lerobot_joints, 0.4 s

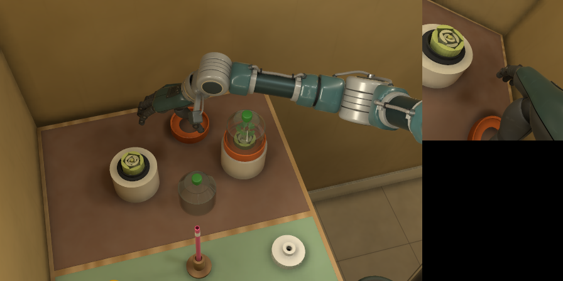R joints -37 34 75 77 42 -60 5, 66 -765 951, 0 1 -100, 34 -94 -1, 96, tips 15 -26 115, 21 118 117, 4 119 118, -12 119 114, -28 116 94. Torso joints 847. Base. Camera 664 -286 2013, -48 -29 -83, -52 85 0
{"j1.pos": -37.5, "j2.pos": 33.9, "j3.pos": 74.7, "j4.pos": 76.9, "j5.pos": 42.0, "j6.pos": -59.8, "j7.pos": 5.3, "grip.pos": 100, "thumb_x.pos": 15.1, "thumb_y.pos": -26.3, "thumb_z.pos": 115.2, "index_x.pos": 21.1, "index_y.pos": 117.7, "index_z.pos": 116.9, "middle_x.pos": 4.1, "middle_y.pos": 119.5, "middle_z.pos": 117.6, "ring_x.pos": -12.3, "ring_y.pos": 119.0, "ring_z.pos": 114.1, "little_x.pos": -28.3, "little_y.pos": 115.6, "little_z.pos": 93.7, "t1.pos": 846.8, "forward.pos": 0.0, "left.pos": 0.0, "turn_left.pos": 0.0}

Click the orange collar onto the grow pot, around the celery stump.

{"j1.pos": -39.5, "j2.pos": 29.2, "j3.pos": 78.0, "j4.pos": 72.9, "j5.pos": 44.3, "j6.pos": -54.8, "j7.pos": 0.5, "grip.pos": 100, "thumb_x.pos": 15.1, "thumb_y.pos": -25.5, "thumb_z.pos": 115.5, "index_x.pos": 21.1, "index_y.pos": 117.7, "index_z.pos": 117.0, "middle_x.pos": 4.1, "middle_y.pos": 118.0, "middle_z.pos": 118.5, "ring_x.pos": -12.4, "ring_y.pos": 119.8, "ring_z.pos": 113.5, "little_x.pos": -28.5, "little_y.pos": 115.6, "little_z.pos": 93.8, "t1.pos": 846.9, "forward.pos": -0.1, "left.pos": -0.1, "turn_left.pos": 0.0}
